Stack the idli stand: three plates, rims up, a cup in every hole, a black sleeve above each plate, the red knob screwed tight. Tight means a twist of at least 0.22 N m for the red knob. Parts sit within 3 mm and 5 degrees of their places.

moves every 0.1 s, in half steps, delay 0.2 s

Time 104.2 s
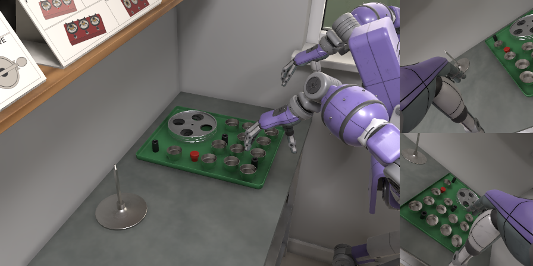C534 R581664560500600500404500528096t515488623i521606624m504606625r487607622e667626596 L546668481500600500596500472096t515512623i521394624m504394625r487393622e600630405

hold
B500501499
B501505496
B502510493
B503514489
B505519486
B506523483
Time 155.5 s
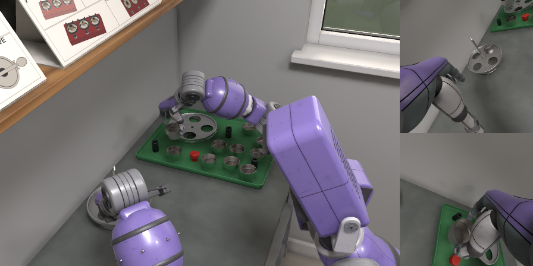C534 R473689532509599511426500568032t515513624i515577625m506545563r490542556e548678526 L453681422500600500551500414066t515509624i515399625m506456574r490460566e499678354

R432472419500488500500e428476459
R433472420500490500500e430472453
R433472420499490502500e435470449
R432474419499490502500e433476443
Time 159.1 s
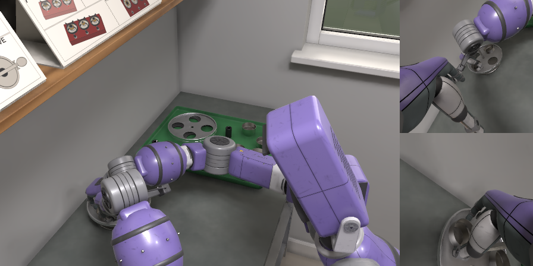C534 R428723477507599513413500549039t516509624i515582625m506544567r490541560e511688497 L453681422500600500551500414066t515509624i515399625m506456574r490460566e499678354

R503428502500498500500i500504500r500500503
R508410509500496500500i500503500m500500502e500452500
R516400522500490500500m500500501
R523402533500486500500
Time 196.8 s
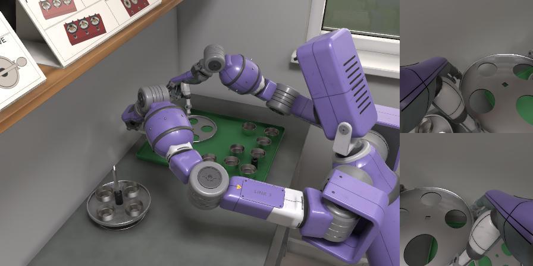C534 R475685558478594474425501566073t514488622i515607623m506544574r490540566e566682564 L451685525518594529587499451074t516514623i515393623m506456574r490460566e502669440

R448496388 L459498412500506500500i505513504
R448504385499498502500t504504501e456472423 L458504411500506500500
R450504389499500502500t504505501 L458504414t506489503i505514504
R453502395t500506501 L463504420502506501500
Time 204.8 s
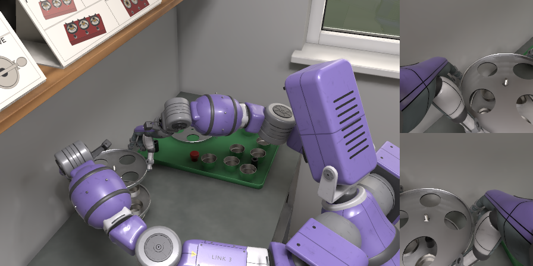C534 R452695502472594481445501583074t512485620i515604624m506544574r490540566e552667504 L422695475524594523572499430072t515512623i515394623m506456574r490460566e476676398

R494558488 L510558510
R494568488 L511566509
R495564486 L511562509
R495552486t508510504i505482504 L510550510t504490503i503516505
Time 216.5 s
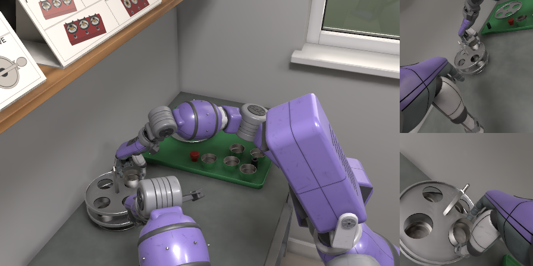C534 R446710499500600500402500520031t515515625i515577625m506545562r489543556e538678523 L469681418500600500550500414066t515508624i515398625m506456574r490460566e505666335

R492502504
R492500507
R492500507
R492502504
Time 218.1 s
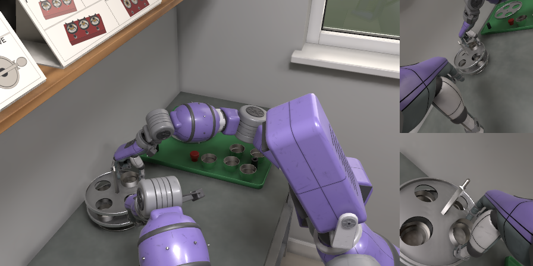C534 R444712501500600500402500520039t514510625i515583625m506544565r489542558e537679523 L469681418500600500550500414066t515508624i515398625m506456574r490460566e505666335

R504460501t500497500i500503500m500500505r500499505
R517444511500496500500r500500503
R534444524500492500500m500500502
R558474540500488500500t501499500
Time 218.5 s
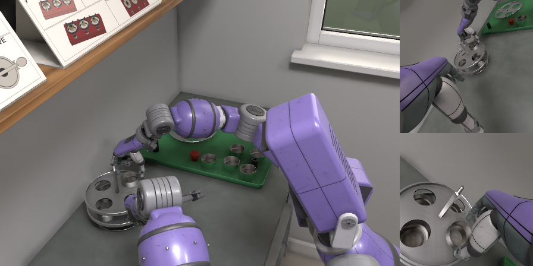C534 R445705502500600500402500519041t514508625i515585625m506543573r490540565e537677523 L469681418500600500550500414066t515508624i515398625m506456574r490460566e505666335

R577506550500484500500r500500501
R585524557500482500500
R585526557498482499500
R584526555498482499500
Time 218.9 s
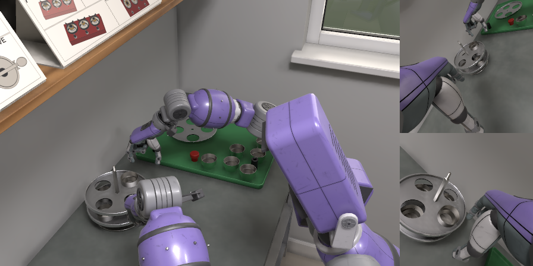C534 R460704512499600500400499508042t515507625i515586625m506543574r490540566e552680530 L469681418500600500550500414066t515508624i515398625m506456574r490460566e505666335

R585526557501482498500
R584526558501482498500
R582526557498482499500
R585526557498482499500e580522499 Le500498500
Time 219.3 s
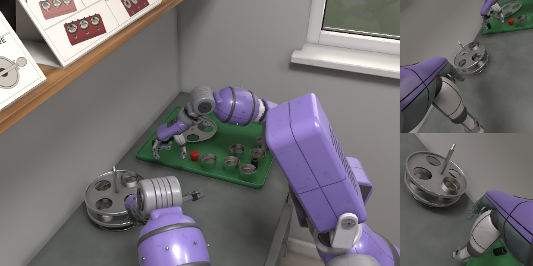C534 R478709524500600501400500495042t515507625i515586625m506543574r490540566e572684534 L469681418500600500550500414066t515508624i515398625m506456574r490460566e505666335

R585526557500482500500e575524495
R581526556500482500500e566520491
R573524550500484497500e551514489
R559518538500486497500e537514491
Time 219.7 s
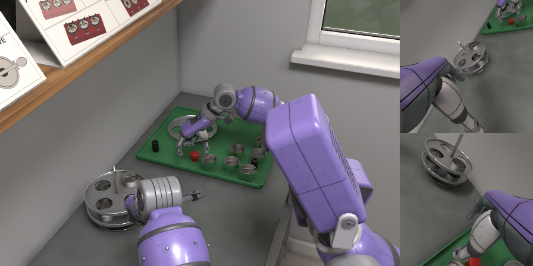C534 R496715537499600500402499481042t515507625i515586625m506543574r490540566e589688533 L469681418500600500550500414066t515508624i515398625m506456574r490460566e505666334

R540512526500490500500
R522506514
hold
hold
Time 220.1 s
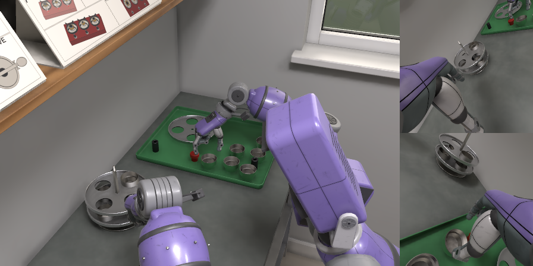C534 R505718543499600500403499474042t515507625i515586625m506543574r490540566e595690532 L469681418500600500550500414066t515508624i515398625m506456574r490460566e505666334

hold
R502516504501500498500
R504530508
R503536505
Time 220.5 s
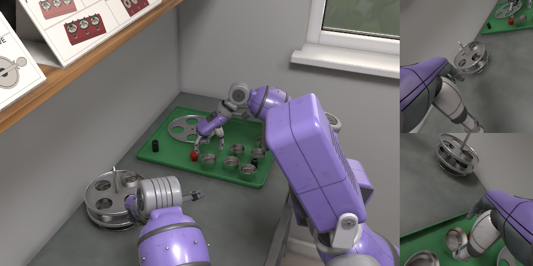C534 R505719543500600500403500474042t515507625i515586625m506543574r490540566e595690532 L469681418500600500550500414066t515508624i515398625m506456574r490460566e505666334

R502536501t499501500i500497500
R500532500t499506500i500491500
R500526500t500510500i500488500
R500514500t500510500i500489500
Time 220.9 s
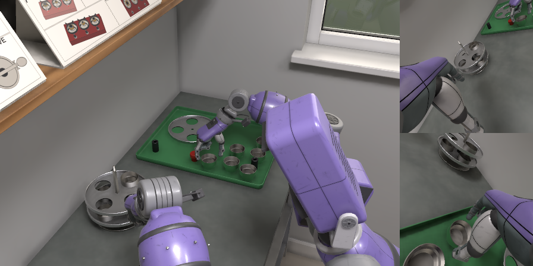C534 R506726544500600500403500474039t515508625i515582625m506543574r490540566e597691531 L469681418500600500550500414066t515508624i515398625m506456574r490460566e505666334

Rt500504500i500499500
R500502500t500501500i501496500r500500499
Rt501505499i502491499m500500497r500500497
Rt501509499i502487498
Ri501489498m500500497r500500497
Rt501513499i501488498m500500497r500500497
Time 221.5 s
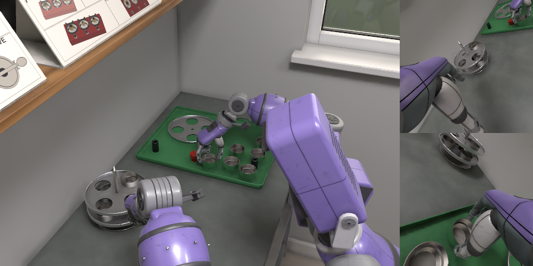C534 R506728544500600500403500474032t515512625i515576626m506543572r490540564e597691531 L469681418500600500550500414066t515508624i515398625m506456574r490460566e505666334

Rm500500497r500500497
R500496500m500500497r500500497
R500478500m500500497r500500497
R498456499
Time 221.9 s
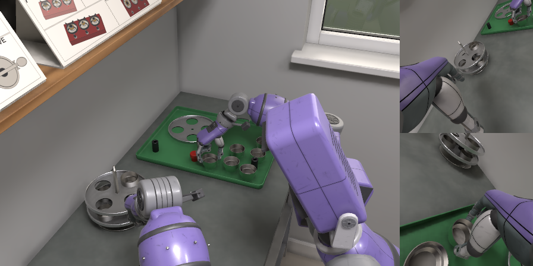C534 R506728544500600500403500474032t515512625i515575625m506544568r490540560e597691531 L469681418500600500550500414066t515508624i515398625m506456574r490460566e505666334

R490432490500502500500m500500497r500501498e481496505
R481420475500504500500e471496508
R460434451500510500500
R443460430500516500500m500501498r500501499
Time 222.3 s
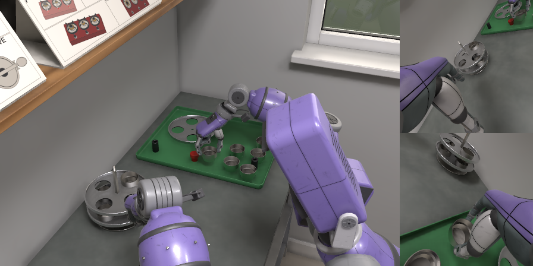C534 R504715541500600500403500476032t515512625i515575625m506544565r490541558e593690532 L469681418500600500550500414066t515508624i515398625m506456574r490460566e505665334

R434474415500518500500
R434478415500516500500
R436478417500516500500m500501499r499501499
R434478415500518500500
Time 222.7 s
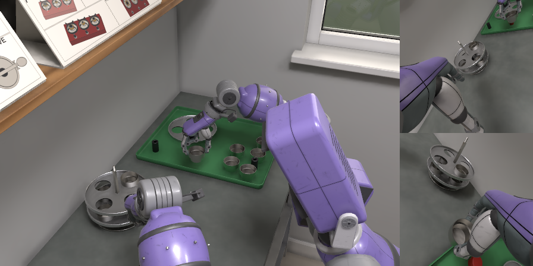C534 R491707525501600501401501487032t515512625i515575625m506545563r490542557e583686534 L469681418500600500550500414066t515508624i515398625m506456574r490460566e505665334

R434480415499518502500
R433478414499518502500
R433478414500518500500
R435478418500516500500e404474476
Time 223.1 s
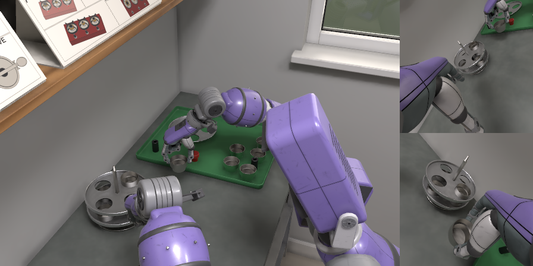C534 R477703506501600500400501500033t515512625i515575625m506545562r489543556e565682533 L469681418500600500550500414066t515508624i515398625m506456574r490460566e505665335

R433478414499516502500e402470469
R433478417499518502500e406468462
R431482423500518500500
R424484425500518500500
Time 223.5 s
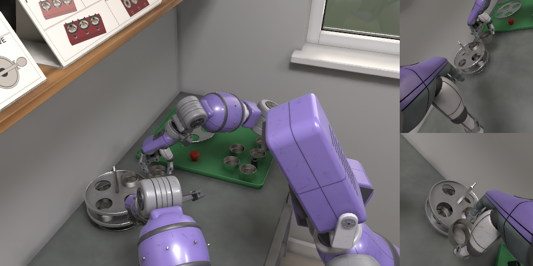C534 R463698488501600500401501513033t515512625i515575625m506545562r489543556e545676527 L469681418500600500550500414066t515508624i515398625m506456574r490460566e505665335

R413492439500516500500
R405504459502514501500
R400514482e434494441
R406522503e450500451
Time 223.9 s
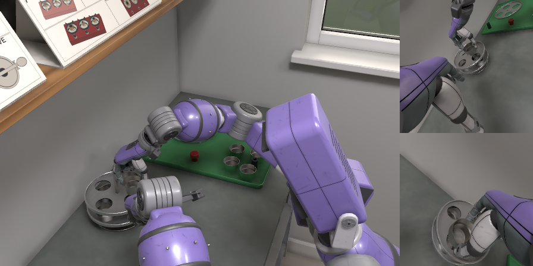C534 R444696475501600500403501525033t515512625i515575625m506545562r489543556e525672513 L469681418500600500550500414066t515508624i515398625m506456574r490460566e505665334

R429520513t502513498e469502465
R453516514
R477506510
hold
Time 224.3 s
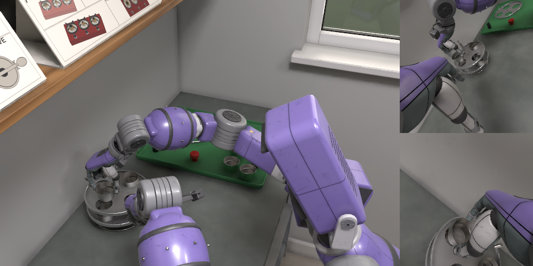C534 R429701476501600500403501526032t516513624i515575625m506545562r489543556e516672504 L469681418500600500550500414066t515508624i515398625m506456574r490460566e505666335

hold
hold
hold
R500520503e507498508
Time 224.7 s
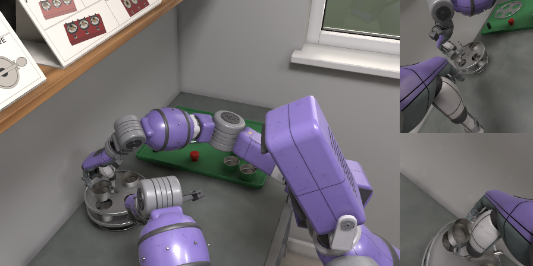C534 R428701476501600500403501526032t516513624i515575625m506545562r489543556e516672504 L469681418500600500550500414066t515508624i515398625m506456574r490460566e505666335

R500538503e507506511
R500542503e503518510
R500542503t500509500i500491499e501524508
R499530502t500503500i500497500e502512507
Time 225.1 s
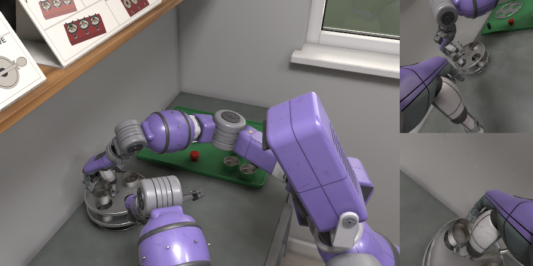C534 R428707477501600501403501526032t516513624i515575625m506545562r489543556e517674505 L469681418500600500550500414066t515508624i515398625m506456574r490460566e505665334

R500528500t500499500i500501500
Rt500499500
R500506500t500498500i500502500
Rt500498500i500502500
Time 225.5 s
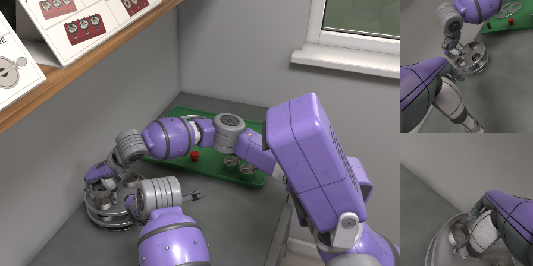C534 R428712477501600500403500526035t516511624i515577625m506545562r489543556e517676506 L469681418500600500550500414066t515508624i515398625m506456574r490460566e505665334

Rt500496500i500504500
Rt500498500i500505500m500499502r500499502
Rt499500500m500498507r500499505
R500496500t499502500m500498507
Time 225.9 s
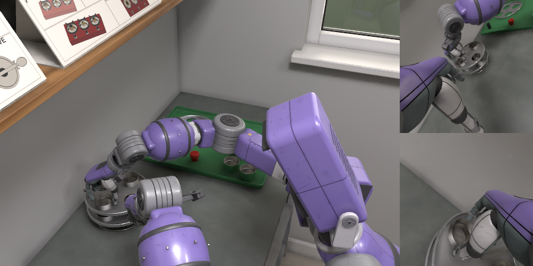C534 R428712477501600500403500526040t516508624i515581625m506545563r489542556e517676506 L469681418500600500550500414066t515508624i515398625m506456574r490460566e505665334

R500478500m500499507r501499506
R502456501t500498500i500503500m500500505r501499505
R510436516m500500504r501499504
R521426534500498500500t500498500i500503500
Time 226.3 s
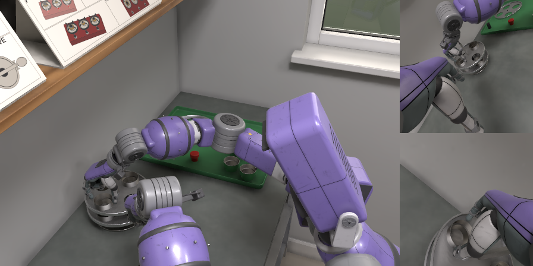C534 R428708477501600500403500526039t515509624i515583625m506543571r490541563e517674505 L469681418500600500550500414066t515508624i515398625m506456574r490460566e505665334

R537442560501494498500r500500501
R550464579503490500500
R557480590503490500500e567500557
R559484590503490500500
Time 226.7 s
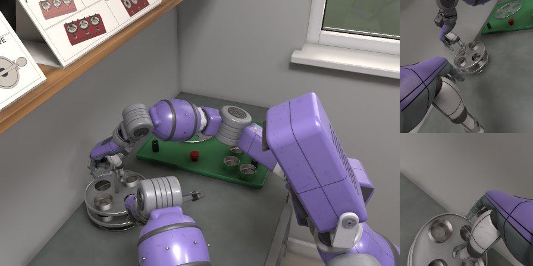C534 R435696489501600501402500522042t515507624i515586625m506543574r490540565e524671512 L469681418500600500550500414066t515508624i515398625m506456574r490460566e505665334

R565490582503490500500
R574498578503490500500
R579506572503490500500
R582514567504490498500
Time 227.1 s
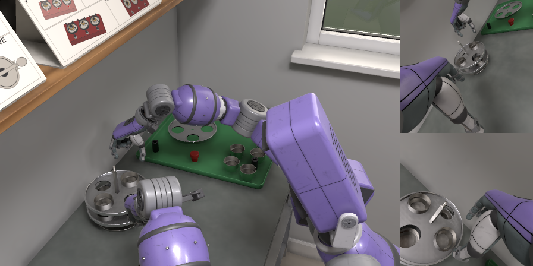C534 R449694507500600504401499514042t515507624i515586625m506543574r490540565e539673524 L469681418500600500550501414066t515508624i515398625m506456574r490460566e505665334

R586520559504490498500
R591526553504490498500
R590526550501490498500
R589526549501490498500
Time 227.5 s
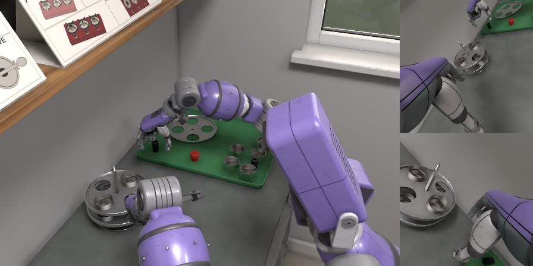C534 R470698522500600507400499506042t515507624i515586625m506543574r490540565e558679532 L469681418500600500550500414066t515508624i515398625m506456574r490460566e505665334

R590528550503490500500
R592528552503490500500
R590528550501490498500
R590528550502490497500e581528490 Le500498500
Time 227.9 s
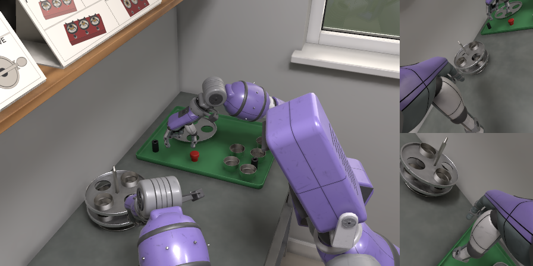C534 R487704532499600509400499499042t515507624i515586625m506543574r490540565e579685534 L469681418500600500550500414066t515508624i515398625m506456574r490460566e505665334

R589528552504490498500e578532485
R587528551503492500500e573528481
R592530552503492500500e571526477
R592528552503490500500e563526475
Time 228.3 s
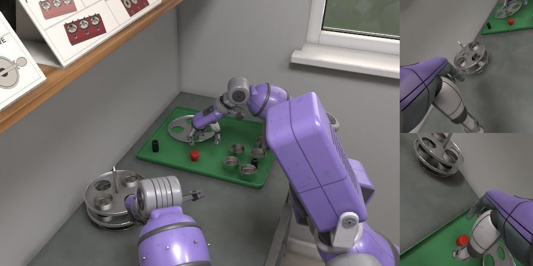C534 R506710543498599511400499492042t515507624i515586625m506543574r490540565e597691531 L469681418500600500550500414066t515508624i515398625m506456574r490460566e505665334

R587526548503490500500e555522475
R581526546501492498500e547520476
R563520534501494498500
R544514525501496498500
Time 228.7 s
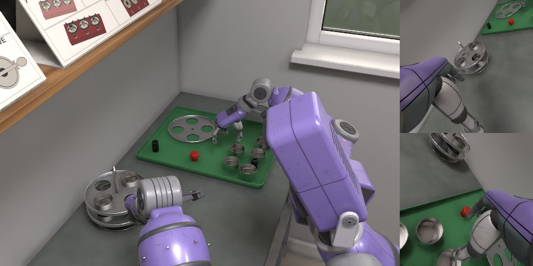C534 R524715554497599512401499485042t515507624i515586625m506543574r490540565e610696526 L469681418500600500550500414066t515508624i515398625m506456574r490460566e505665334

R523506513
R506502505501498498500
hold
hold
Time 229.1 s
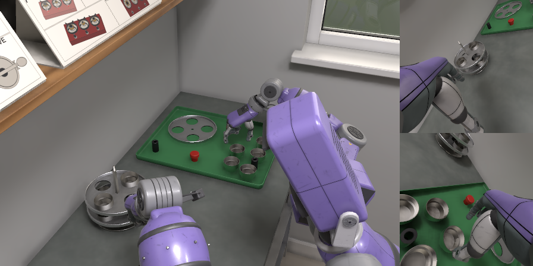C534 R531717557498599513401500483042t515507624i515586625m506543574r490540565e613697524 L469681418500600500550500414066t515508624i515398625m506456574r490460566e505665334

R503514502500502500500
R506528505
R505536504
R502538501t500502500i500498500
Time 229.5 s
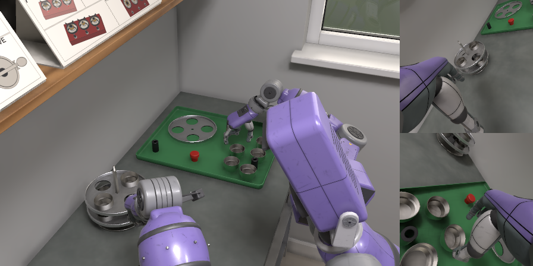C534 R531720558498599513401500483042t515507624i515586625m506543574r490540566e614698523 L469681418500600500550500414066t515508624i515398625m506456574r490460566e505665334

R500532500t500508500i500492500
R500524500t500511500i500488500e504512495
R501514498t500511500i500488500e504512495
Rt500499500i500499500
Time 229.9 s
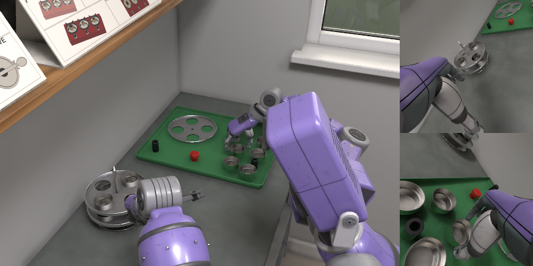C534 R531727558498599513401500483033t515513624i515579626m506543574r490540566e615700522 L469681418500600500550500414066t515508624i515398625m506456574r490460566e505665334

R500502500t501502500i501496500
Rt501506499i501491499m500500498r500500498
Rt501511498i501488498m500500497r500500497
Rt500510499m500500497
Rt500513498i501487498m500500497r500500497
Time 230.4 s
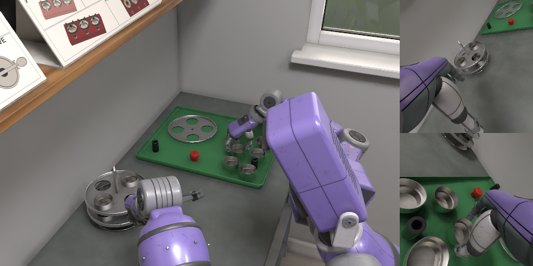C534 R531728558498599513401500483031t515514624i515578626m506543573r490541565e616700522 L469681418500600500550500414066t515508624i515398625m506456574r490460566e505665334

Rm500500497r500500497
R500496500i502488499m500500497
R500478500m500500497r500500497
R497456498
